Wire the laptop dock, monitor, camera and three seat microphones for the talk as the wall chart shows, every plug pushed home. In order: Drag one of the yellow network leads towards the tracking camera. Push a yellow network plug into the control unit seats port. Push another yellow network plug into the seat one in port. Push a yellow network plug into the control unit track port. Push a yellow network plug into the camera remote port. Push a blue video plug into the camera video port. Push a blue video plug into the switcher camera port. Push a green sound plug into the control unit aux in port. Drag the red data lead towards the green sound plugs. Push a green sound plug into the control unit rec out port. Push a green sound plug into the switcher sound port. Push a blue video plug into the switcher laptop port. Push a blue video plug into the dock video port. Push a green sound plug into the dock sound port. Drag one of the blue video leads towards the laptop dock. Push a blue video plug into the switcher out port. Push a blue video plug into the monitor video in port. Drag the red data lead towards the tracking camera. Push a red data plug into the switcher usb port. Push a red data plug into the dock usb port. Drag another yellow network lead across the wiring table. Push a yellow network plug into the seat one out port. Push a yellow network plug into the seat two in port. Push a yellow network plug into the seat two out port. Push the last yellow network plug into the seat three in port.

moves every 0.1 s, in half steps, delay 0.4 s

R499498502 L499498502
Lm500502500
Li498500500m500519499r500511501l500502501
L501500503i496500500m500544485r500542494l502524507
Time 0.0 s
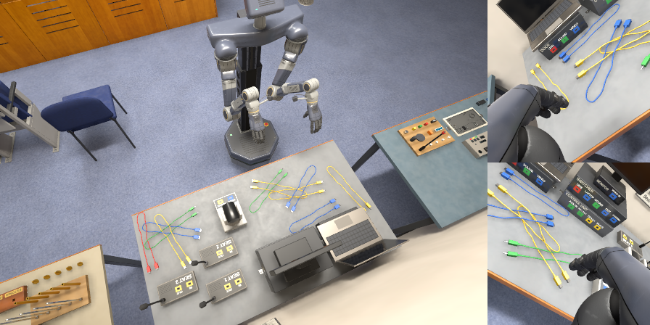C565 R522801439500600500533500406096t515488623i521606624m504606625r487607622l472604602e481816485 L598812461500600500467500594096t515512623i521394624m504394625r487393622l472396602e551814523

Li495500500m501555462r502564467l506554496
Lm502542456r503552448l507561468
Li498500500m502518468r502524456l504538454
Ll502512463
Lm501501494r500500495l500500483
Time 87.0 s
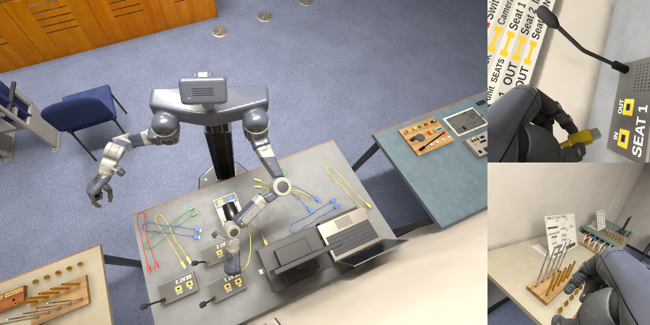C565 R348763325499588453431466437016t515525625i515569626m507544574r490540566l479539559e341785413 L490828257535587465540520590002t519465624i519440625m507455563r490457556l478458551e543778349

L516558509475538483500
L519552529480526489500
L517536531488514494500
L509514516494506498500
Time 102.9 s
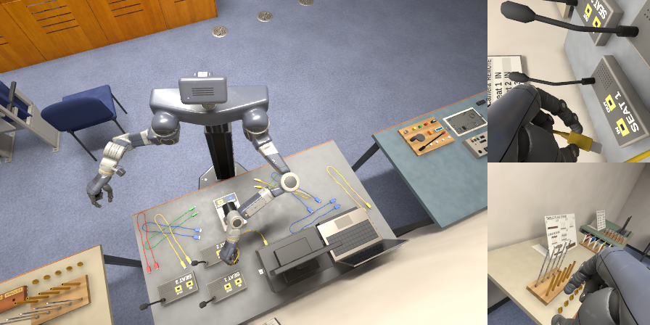C565 R348763325499588453431466437016t515525625i515569626m507544574r490540566l479539559e341785413 L488824267541571443583496555000t511462623i526442625m507455563r490457556l478458551e553771352

L517576461
L513554480500498502500
L506528494
Lt505479493i502520492
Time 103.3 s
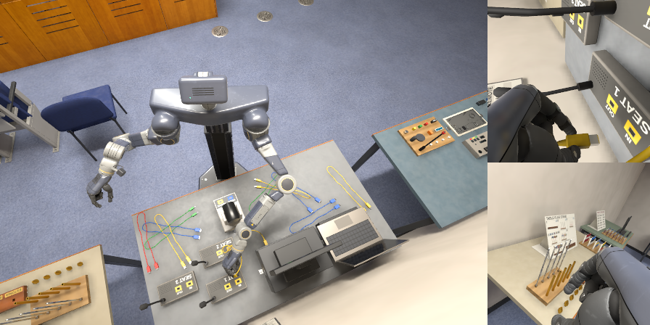C565 R348763325499588453431466437016t515525625i515569626m507544574r490540566l479539559e341785413 L490837254531561427592498539002t512465624i517441625m507455563r490457556l478458551e551778353

Lt504487496i501513496
L502500502t504489497i501511497
hold
Lt501489497i502512496
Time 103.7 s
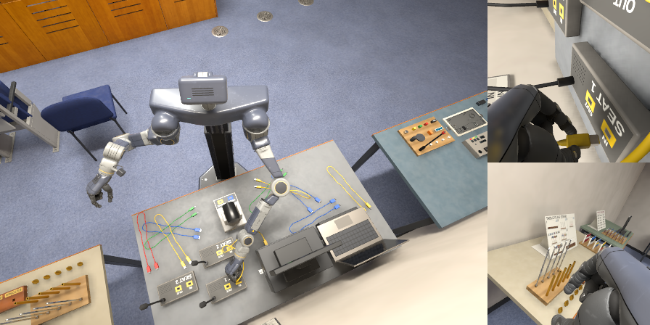C565 R348763325499588453431466437016t515525625i515569626m507544574r490540566l479539559e341785413 L492847249531562428592499539002t512465624i516441625m507455563r490457556l478458551e544784352

hold
L502500504498500502500
L504506502498500506500
L506510502498502508500
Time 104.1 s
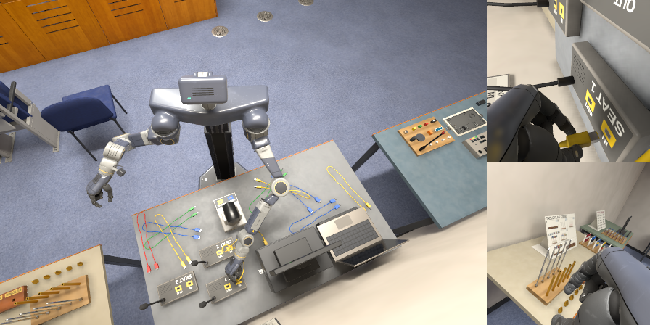C565 R348763325499588453431466437016t515525625i515569626m507544574r490540566l479539559e341785413 L492848249531562428592500539003t514466624i515440626m507455563r490457556l478458551e544784352

L506510500496502506500
L504510502496500504500
L502510502
L502508502t500488496
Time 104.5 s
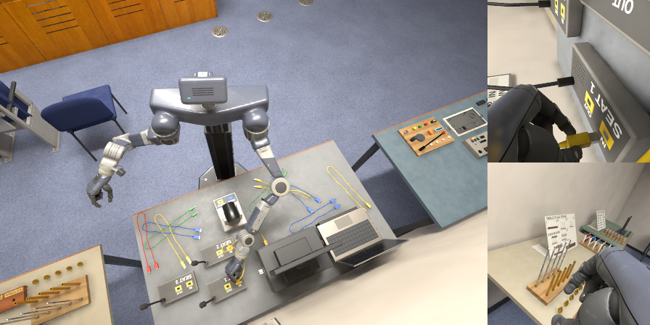C565 R348763325499588453431466437016t515525625i515569626m507544574r490540566l479539559e341785413 L492849249529562427592502539003t514466625i516440626m507455563r490457556l478458551e544786353

L502508502
L502508502
hold
Li503513495
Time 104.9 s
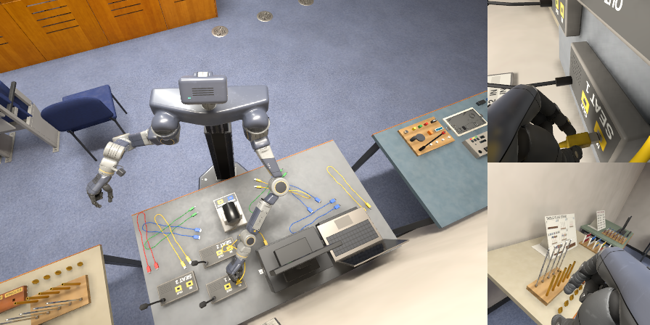C565 R348763325499588453431466437016t515525625i515569626m507544574r490540566l479539559e341785413 L492851249528561426592505539003t513466625i516440626m507455563r490457556l478458551e543790355

Lt501486495i503516494
Lt501483494i503518493
Lt502480492i503522491
L504504504t504471487i505530485
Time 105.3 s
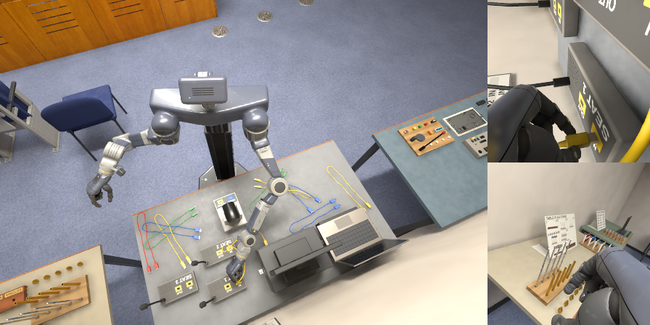C565 R348763326499588453431466437016t515525625i515569626m507544574r490540566l479539559e341785413 L492852249528561426592505539003t512465624i516440626m507455563r490457556l478458551e543791356

L506508504t504469485i506532483
L508512504t505469486i507533483
L510516504i506533483
L512520504t506471486
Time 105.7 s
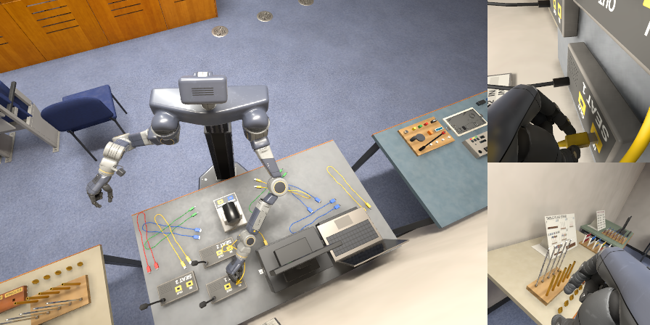C565 R348763325499588453431466437016t515525625i515569626m507544574r490540566l479539559e341785413 L492852249528561426592506539002t512465624i516440625m507455563r490457556l478458551e543791356

L514522504
L514522502502500500500
L514524502
L514524504
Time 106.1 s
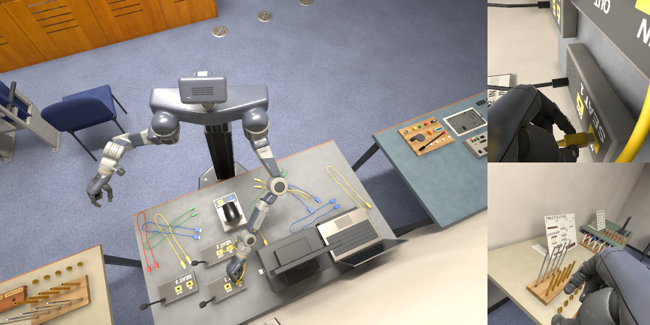C565 R348763326499588453431466437016t515525625i515569626m507544574r490540566l479539559e341785413 L492853249527560425592506538001t511463623i515439625m507455563r490457556l478458551e542793356

L514526504t507473488
Lt510472487i507534483
L514522502
hold
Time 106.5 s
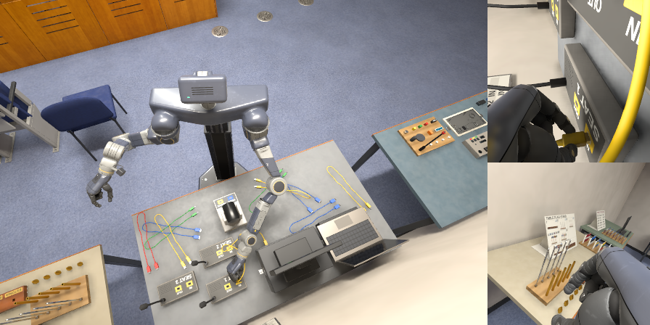C565 R348763326499588453431466437016t515525625i515569626m507544574r490540566l479539559e341785413 L493855249526560425592507538000t509462622i515438626m507455563r490457556l478458551e542794357

hold
L516522501
L518524501
L518526501
hold
L518526501
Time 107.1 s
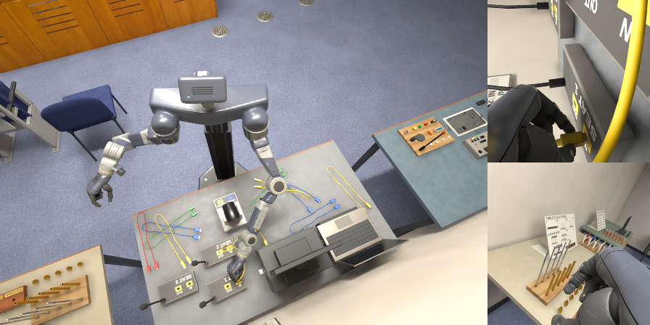C565 R348763326499588453431466437016t515525625i515569626m507544574r490540566l479539559e341785413 L493855249526560424592508537000t508461622i515437626m507455563r490457556l478458551e542795358

hold
hold
hold
L512512500
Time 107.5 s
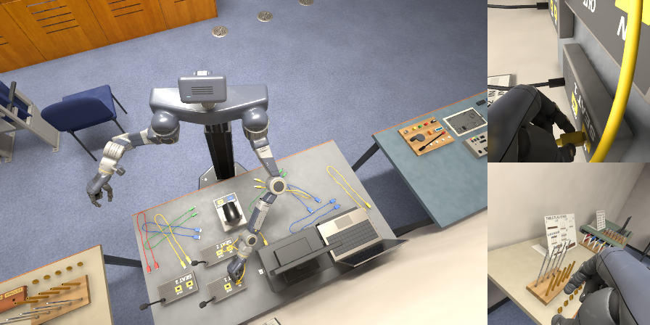C565 R347763326499588453431466437016t515525625i515569626m507544574r490540566l479539559e341785413 L493855249525560424592508537000t508461622i515437626m507455563r490457556l478458551e541795357

L508506502
L506500502
L504496502
hold
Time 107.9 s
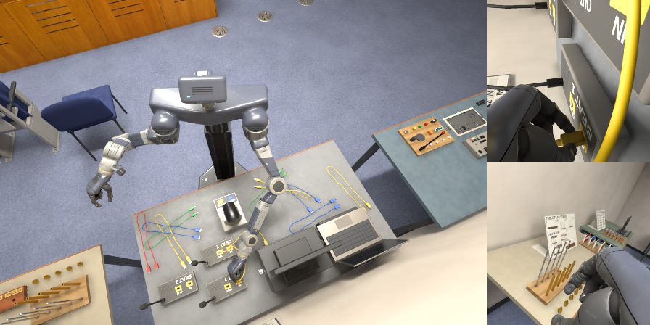C565 R348763326499588453431466437016t515525625i515569626m507544574r490540566l479539559e341785413 L493856249525560425592508537000t509461622i515437626m507455563r490457556l478458551e541795358

L504498502
hold
hold
L504500502t505478491i505527489
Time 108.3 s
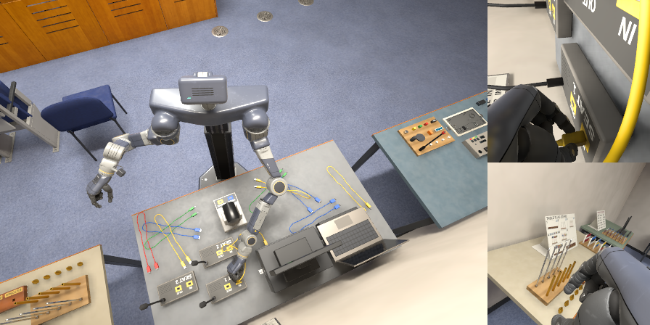C565 R348763325499588453431466437016t515525625i515569626m507544574r490540566l479539559e341785413 L493856249526561425592506538000t510462623i515438626m507455563r490457556l478458551e542794357

Lt502492498i502509498
Lt500501500i500499500
Lt501502500i500498500
L502496504t500503500i499497500
L500490510t500504500i499497500
L495480516t502509501i500495499m500501505r500502504l500500503
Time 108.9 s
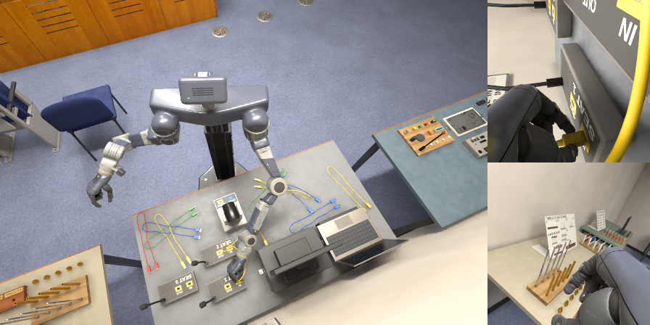C565 R348763325499588453431466437016t515525625i515569626m507544574r490540566l479539559e341785413 L493856249527561426592506538001t510462623i516437626m507455563r490457556l478458551e542794357

L493470522t503509501m500502507l500501503
L497452520500494500500t504507501i500499499m499502507r500502507l501502506
L505434516500488500500i500501500m499500506r500500504e528480501
L515412523502480502500i500502500m499499505r500500504l500500503
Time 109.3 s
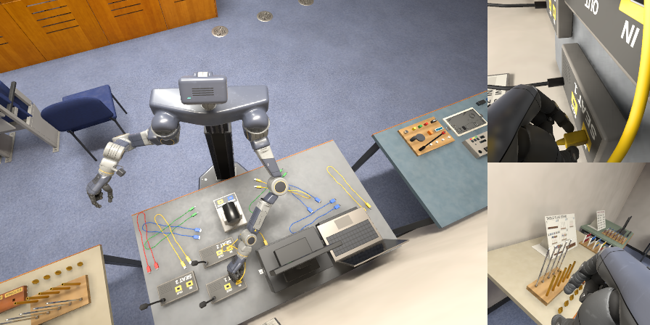C565 R348763325499588453431466437016t515525625i515569626m507544574r490540566l479539559e341785413 L493854251527561426592506539008t510467623i515432626m507456564r490457556l478458552e544794358

L527396535506470506500r500500502l500500502
L538392547510464512500m500499502r500500502
L548396556511462516500r500500502
L554402560511462520500l500500501e541476520
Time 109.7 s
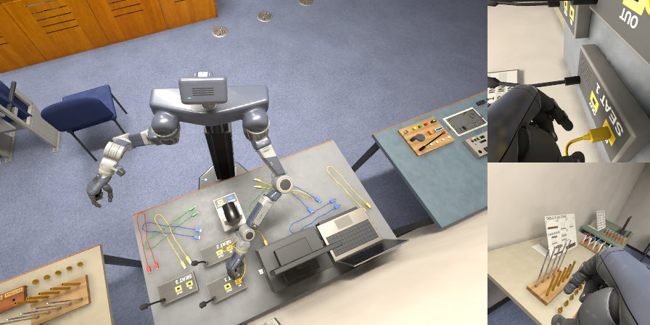C565 R348763325499588453431466437016t515525625i515569626m507544574r490540566l479539559e341785413 L493843254532561428590506544015t514474624i515430625m506457571r490459563l479460557e549792359

L558408562511462522500r500501501
L564412564511460524500
L566416566509458526500
L570418569507458528500l501501500
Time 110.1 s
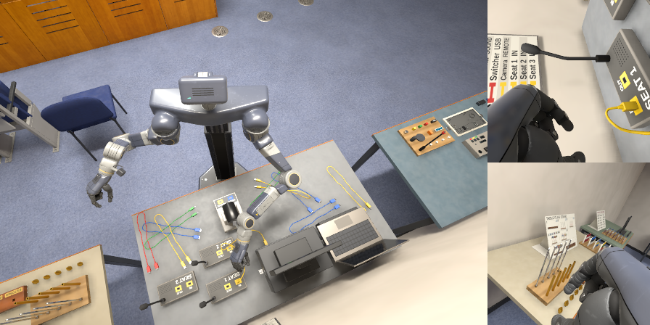C565 R348763325499588453431466437016t515525625i515569626m507544574r490540566l479539559e341785413 L502821265542570442574510566015t515474624i515431625m506457574r490459565l478460559e558787363

L572422571505458530500e535488533
L575424573503458532500
L579428573501458532500
L581432573499458532500
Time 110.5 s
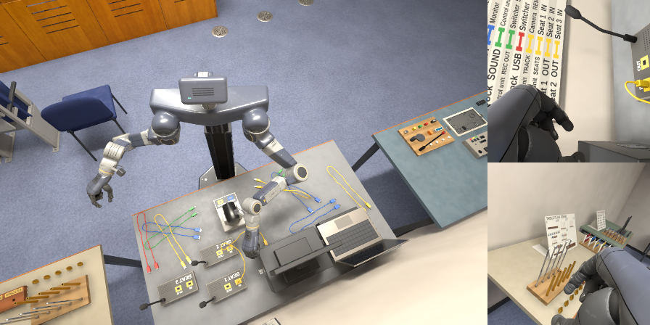C565 R348763325499588453431466437016t515525625i515569626m507544574r490540566l479539559e341785413 L516802280542581460549517585015t515474624i515431625m506456574r490460566l478460559e566784369

L583434573497456532500
L585438573493456534500e524500547
L587442573489456534500e522502551
L591446573487454534500e518508553
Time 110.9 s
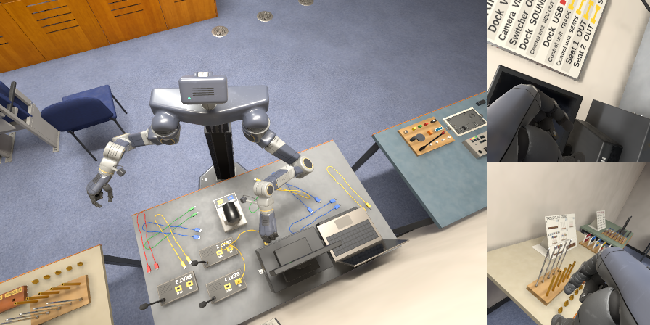C565 R348763325499588453431466437016t515525625i515569626m507544574r490540566l479539559e341785413 L532787296532590472516524596015t515474624i515431625m506456574r490460566l479461559e573783377

L593450573483454533500e510512552
L595454571481454531500e508518554
L594460569477454531500e504520554
L590470563475454527500
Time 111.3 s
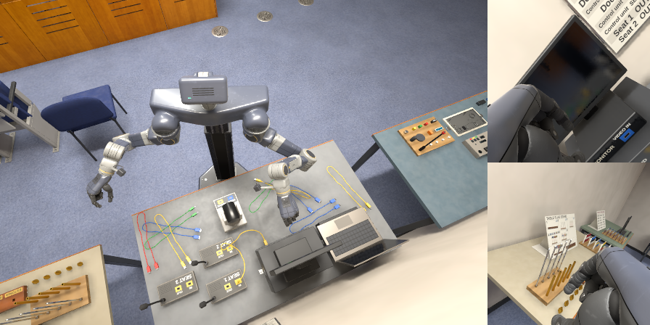C565 R348763325499588453431466437016t515525625i515569626m507544574r490540566l479539559e341785413 L549774312518595474478530593015t515474624i515431625m506456574r490460566l479461559e578784388

L582478555475458523500
L567486542483472515500
L551494530490486508500
L527498515
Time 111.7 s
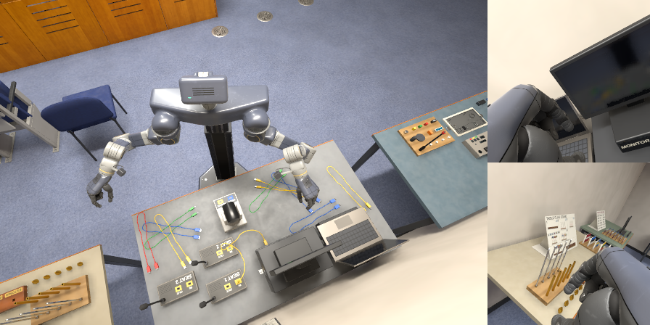C565 R348763325499588453431466437016t515525625i515569626m507544574r490540566l479539559e341785413 L571764328506592461438534570015t515474624i515431625m506456574r490460566l479461559e580789403

hold
L500500502500500500500
hold
B499500501
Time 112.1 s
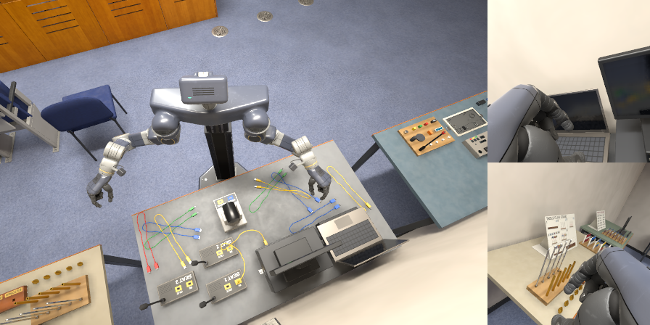C565 R348762325499588453431466437016t515525625i515569626m507544574r490540566l479539559e341785413 L582762334505588453426534558015t515474624i515431625m506456574r490460566l479461559e578793408

L500498502 B494496507
B483490518
B471483530
B461476541
B454471550
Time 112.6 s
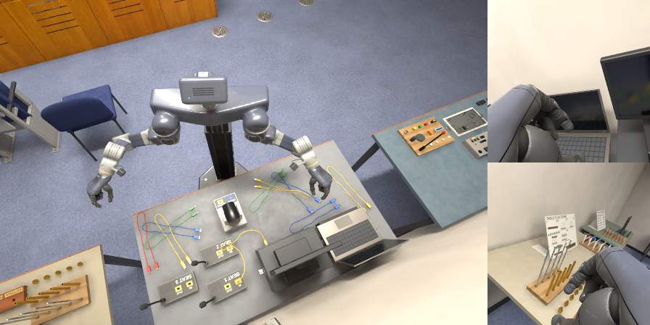C565 R348763325499588453431466437016t515525625i515569626m507544574r490540566l479539559e341785413 L582762334504588453426534558015t515474624i515431625m506456574r490460566l479461559e578794409

B449468555
B448467556
B450468554
B455471550
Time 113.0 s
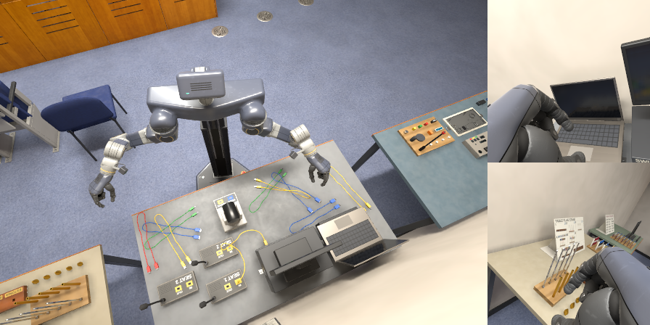C565 R351762327503588453436465431016t515525625i515569626m507544574r490540566l479539559e336785414 L584763355508588454421534552015t515474624i515431625m506456574r490460566l479461559e573794429

B461476543
B470482532
B482489520
B493496508
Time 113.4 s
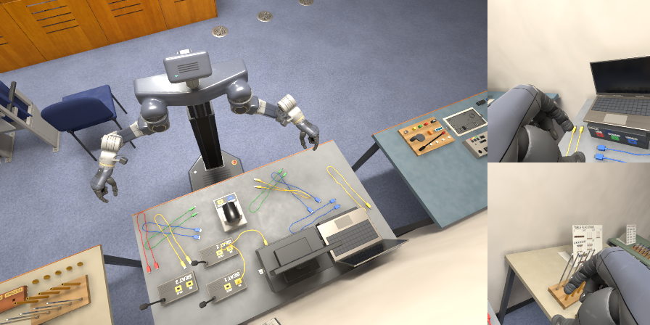C565 R354762332511588454449465421016t515525625i515569626m507544574r490540566l479539559e325785414 L578762399516588456414535538015t515474624i515431625m506456574r490460566l479461559e556794469

hold
hold
hold
hold
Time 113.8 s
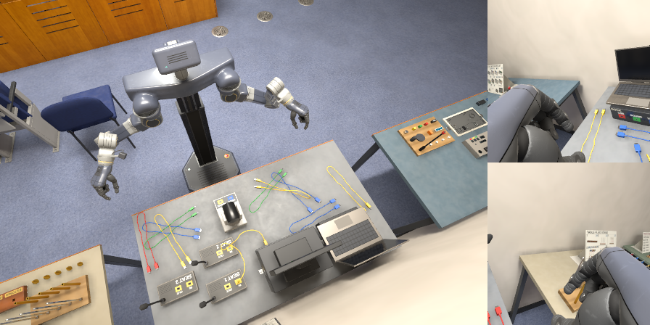C565 R354762335516588455457465417016t515525625i515569626m507544574r490540566l479539559e319785413 L571761425521588457411535528015t515474624i515431625m506456574r490460566l479461559e542794492

hold
hold
hold
hold
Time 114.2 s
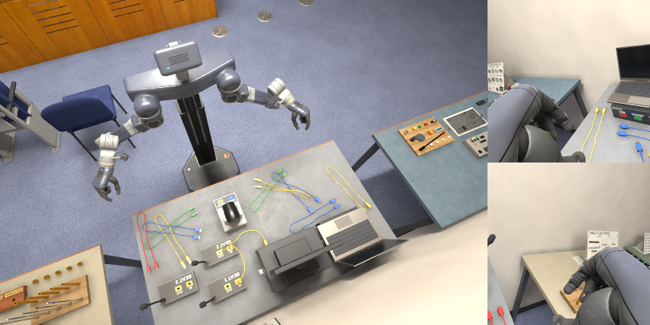C565 R357763333515588456457466416016t515525625i515569626m507544574r490540566l479539559e319785413 L573762423520588458410534529015t515474624i515431625m506456574r490460566l479461559e543794492

hold
L490508494501508503500
L479518483500518506500
L469542470501528509500
